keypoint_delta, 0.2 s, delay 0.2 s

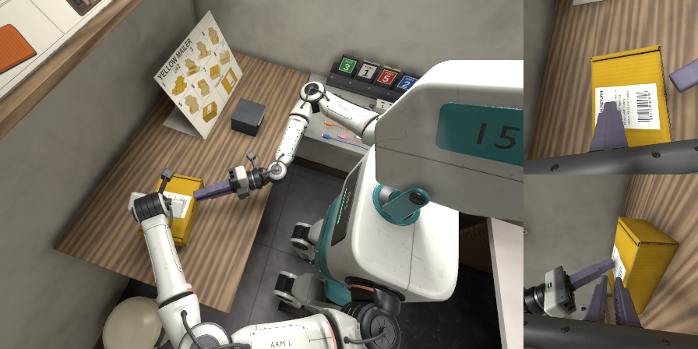R -132 760 316, -94 22 -25, 24 97 -4, 13. L -245 781 297, -20 89 40, 97 24 -7, 0. Base. Camera 874, 8 88 47, 100 -9 0

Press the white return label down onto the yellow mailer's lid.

R497468569490487503522554497 L515485498500501499500501499 B500500500
